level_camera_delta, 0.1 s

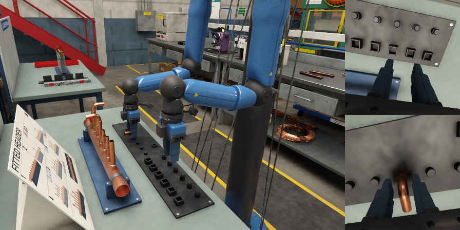R -175 527 1038, 0 100 0, 46 0 -89, 34. L 6 426 692, 0 100 0, 47 0 -88, 32. Base. Camera 555, 1 38 92, 100 -2 0

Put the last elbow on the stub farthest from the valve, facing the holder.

R500500500500500500466 L500500500 B500500500
